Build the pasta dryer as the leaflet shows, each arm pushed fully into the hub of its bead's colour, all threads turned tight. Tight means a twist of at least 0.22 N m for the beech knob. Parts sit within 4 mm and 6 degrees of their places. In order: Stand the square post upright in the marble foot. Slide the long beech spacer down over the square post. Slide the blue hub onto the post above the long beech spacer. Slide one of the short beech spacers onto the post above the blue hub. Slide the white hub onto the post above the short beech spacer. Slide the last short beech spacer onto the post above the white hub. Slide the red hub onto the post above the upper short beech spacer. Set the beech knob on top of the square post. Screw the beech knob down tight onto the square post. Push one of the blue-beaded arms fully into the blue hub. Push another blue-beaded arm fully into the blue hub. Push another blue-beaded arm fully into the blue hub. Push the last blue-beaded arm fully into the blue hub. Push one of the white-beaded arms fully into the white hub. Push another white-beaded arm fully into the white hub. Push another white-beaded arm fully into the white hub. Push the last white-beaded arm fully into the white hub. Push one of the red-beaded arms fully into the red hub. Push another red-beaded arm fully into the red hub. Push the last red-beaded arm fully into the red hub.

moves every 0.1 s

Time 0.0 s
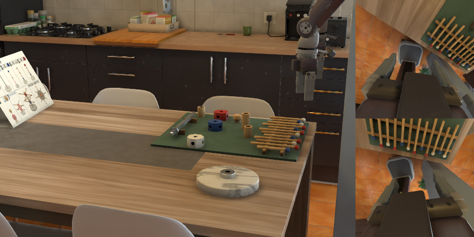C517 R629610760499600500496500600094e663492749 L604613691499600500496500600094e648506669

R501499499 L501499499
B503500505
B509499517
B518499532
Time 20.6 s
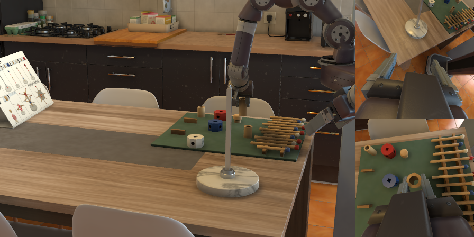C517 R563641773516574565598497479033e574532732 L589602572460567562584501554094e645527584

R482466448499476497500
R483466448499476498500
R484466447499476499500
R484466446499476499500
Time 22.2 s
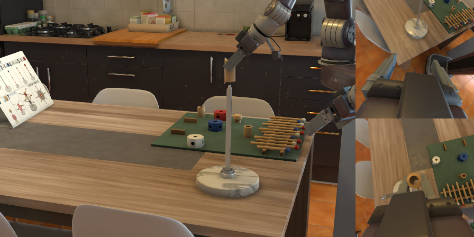C517 R538584678439576524533497594033e613494698 L589602572460567562584501553094e645527584

R495473439498475502500
R496481446498479502500
R497489455498483501500
R498500471498488501500
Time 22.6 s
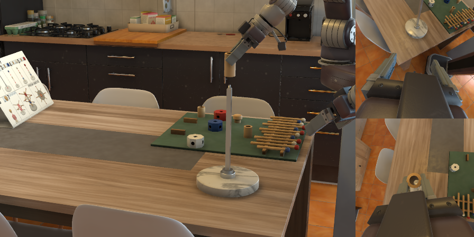C517 R536576655433575503503499600033e614493695 L589602572460567562584501554094e645527584

R499510485499493501500
R500509495
hold
hold
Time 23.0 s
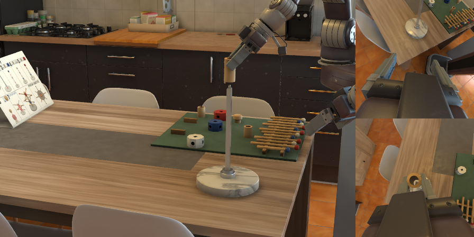C517 R536579651433574498497500600033e613495693 L589602572460567562584501554094e645527584

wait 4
R500499503
hold
hold
hold
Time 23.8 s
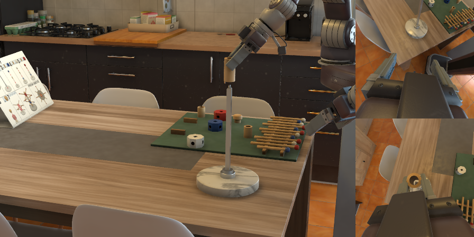C517 R536579651433574498497500600033e613495693 L589602572460567562584501553094e645527584

R501504501
R501509501
R501512502499501500500
R501512502
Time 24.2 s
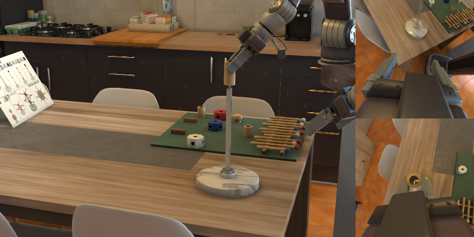C517 R536582651433574498498500600033e612496692 L589602572460567562584501554094e645527584

R500513501
R500516501
R500526502
R501536502
